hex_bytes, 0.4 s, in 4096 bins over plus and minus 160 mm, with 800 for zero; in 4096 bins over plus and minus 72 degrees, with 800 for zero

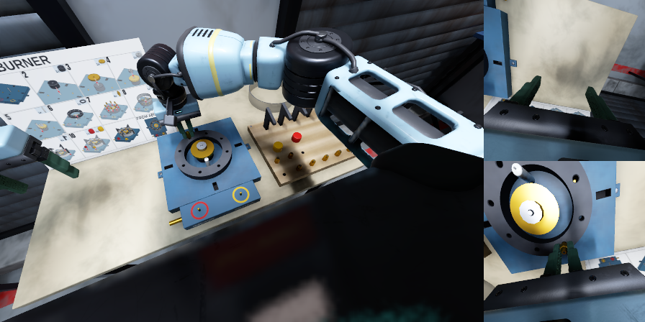R -175 397 354, 0 100 -1, -93 0 -37, 13. L -414 309 148, 0 100 0, -93 0 -37, 87. Base. Head -22 58. Camera 447, 0 85 53, 100 0 0

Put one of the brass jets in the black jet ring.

7FD7FD868800800800FFF80080080080080080035D800800800800800
